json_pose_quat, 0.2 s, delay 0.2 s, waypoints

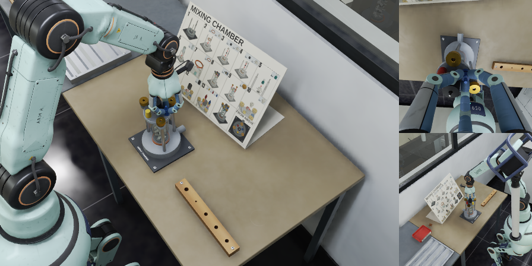R 394 79 196, 0 0 -100, -43 -90 0, 10, tips 0 -12 146, 10 7 147, -13 7 147. Base. Camera -9 -684 1235, 33 49 -81, 82 -57 -1
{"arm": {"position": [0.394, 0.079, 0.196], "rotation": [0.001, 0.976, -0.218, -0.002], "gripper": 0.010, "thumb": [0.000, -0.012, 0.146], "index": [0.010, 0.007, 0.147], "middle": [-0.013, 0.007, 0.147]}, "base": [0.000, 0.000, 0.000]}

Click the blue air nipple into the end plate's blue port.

{"arm": {"position": [0.394, 0.080, 0.184], "rotation": [0.002, 0.976, -0.218, -0.004], "thumb": [0.000, 0.008, 0.134], "index": [-0.015, -0.008, 0.127], "middle": [0.013, -0.007, 0.129]}}
